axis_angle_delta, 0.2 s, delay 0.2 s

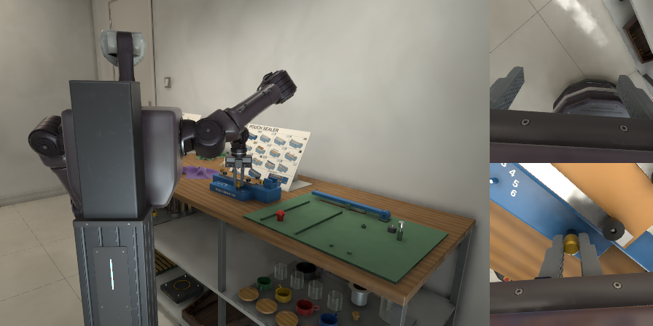R 436 -334 828, 0 0 -100, -7 -100 0, 17. L 554 185 648, 0 0 -100, 0 -100 0, 110. Base. Camera -895 -274 1237, 97 -6 -23, -6 -100 2

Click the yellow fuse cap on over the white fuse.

right position: 0.0 0.0 0.3; rotation: 0.08 0.10 0.99 0.5; gripper: 3.0
left position: 0.0 0.0 0.0; rotation: -0.81 -0.59 -0.03 0.1
base: 0.0 0.0 0.0
